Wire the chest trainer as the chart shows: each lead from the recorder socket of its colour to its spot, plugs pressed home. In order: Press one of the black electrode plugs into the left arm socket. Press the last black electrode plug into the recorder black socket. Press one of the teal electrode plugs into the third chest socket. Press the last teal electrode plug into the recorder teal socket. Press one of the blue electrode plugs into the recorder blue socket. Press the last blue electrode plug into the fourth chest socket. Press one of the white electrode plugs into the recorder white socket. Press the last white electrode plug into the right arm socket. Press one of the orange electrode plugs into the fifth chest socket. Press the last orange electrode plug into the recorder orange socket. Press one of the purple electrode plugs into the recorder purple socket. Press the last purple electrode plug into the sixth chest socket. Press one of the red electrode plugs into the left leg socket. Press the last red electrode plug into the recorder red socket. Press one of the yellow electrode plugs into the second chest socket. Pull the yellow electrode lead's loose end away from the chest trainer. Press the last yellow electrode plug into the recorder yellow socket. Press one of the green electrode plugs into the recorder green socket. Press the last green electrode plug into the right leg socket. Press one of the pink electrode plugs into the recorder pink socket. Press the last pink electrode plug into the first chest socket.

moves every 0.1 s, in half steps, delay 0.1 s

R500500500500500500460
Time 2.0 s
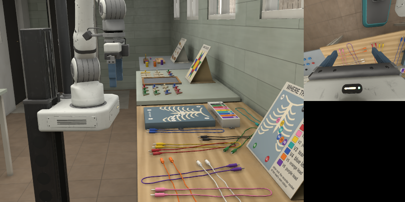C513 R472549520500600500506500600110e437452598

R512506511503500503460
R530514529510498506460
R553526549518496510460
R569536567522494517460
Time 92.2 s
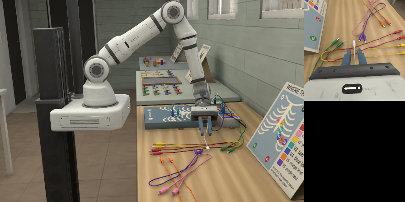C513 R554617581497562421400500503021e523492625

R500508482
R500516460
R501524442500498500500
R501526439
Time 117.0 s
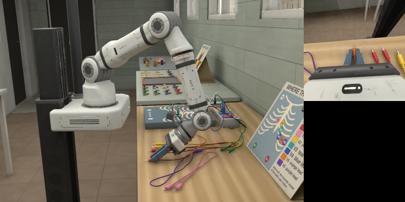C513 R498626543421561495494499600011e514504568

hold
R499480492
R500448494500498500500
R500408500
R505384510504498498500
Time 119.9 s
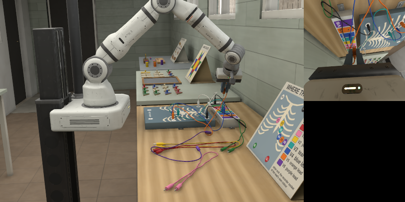C513 R587590650495579561400498494011e518486617

R508588509
R503572503
R500540500
R499514499
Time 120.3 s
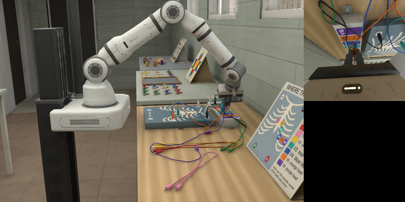C513 R589606651496578562400501493011e524494617

hold
hold
hold
R500500500
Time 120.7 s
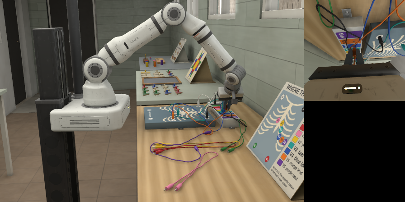C513 R589607651497578562400501494011e524494617

R500502500
R500508497
R498516496
R498518496
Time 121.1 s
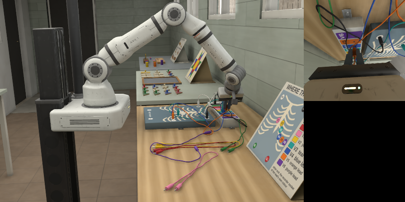C513 R589608651496578562400501494011e525495617

R500516497
R501516499
R500516500
R500516500
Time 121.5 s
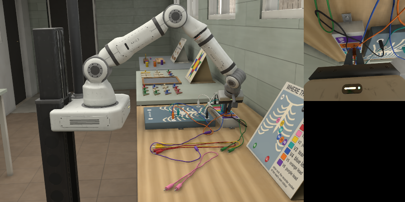C513 R589611650497578563400501493011e526497616

hold
hold
R499506501
R499496501
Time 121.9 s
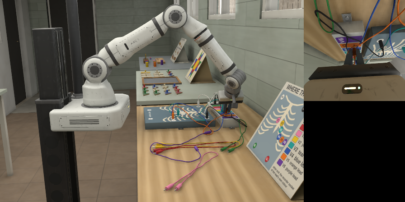C513 R589611650497577563400501493011e526497616

R500494503
R499496504
R500502503
R501508501
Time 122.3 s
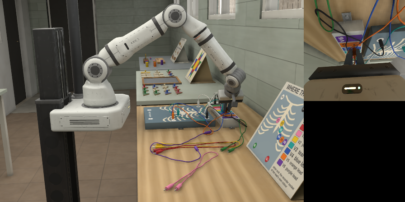C513 R589610651497578562400501494011e526496617

R500512500
R500516500
R500516500
hold
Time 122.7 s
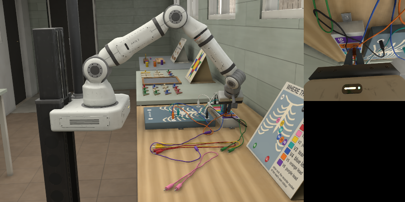C513 R589612651496578562400501493011e527498617

hold
R501510499
R501516499
R501520499
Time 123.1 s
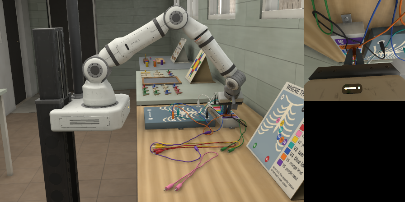C513 R589613651496578563400501493011e527498617

R501520499
R501518499
hold
hold
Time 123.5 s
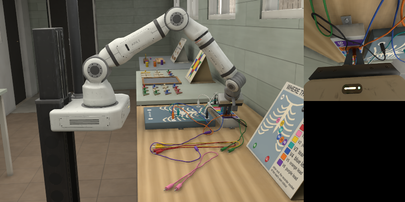C513 R589614651496577563400501493011e528499616

R501506499
R501500499497500500510
hold
R501498499
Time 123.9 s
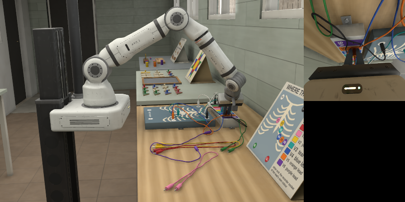C513 R589614651496578563400500493011e527499617

hold
hold
R499500501
R499496499
R500476482
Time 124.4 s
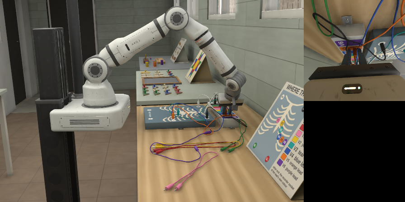C513 R589614651496578562400500493021e527498617

R502452464
R503426449499502499500
R501416448500504500500
R490422459505524510500
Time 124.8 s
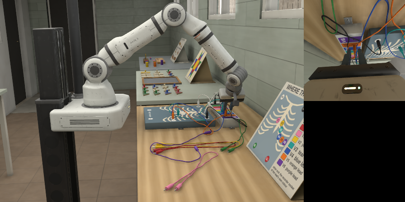C513 R589603643497579562400501494021e522491612

R480440474510544522500
R472462483515556532500
R472480483518560537500
R472494480518560540500
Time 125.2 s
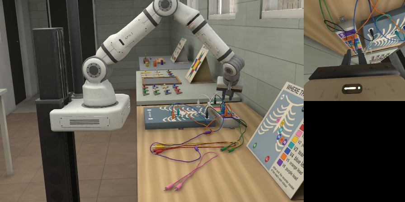C513 R585592638505574567404484524021e515483608

R472498480518558540500
R472500483519556541500
R473502482519556541500
R473502482519556541500
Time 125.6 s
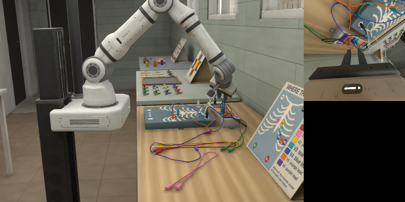C513 R580592634514567573431454555021e511480604

R472502480521556543500
R472502480521556543500
R475504480522554541500
R475502480522554541500
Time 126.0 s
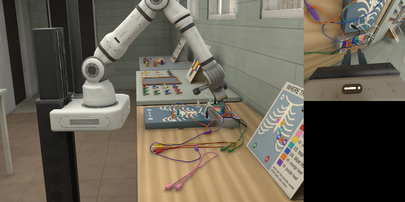C513 R574592630524562575474430567021e508478600

R473502479524554542500
R473502479524554542500
R473504479525554541500
R473504479527554542500
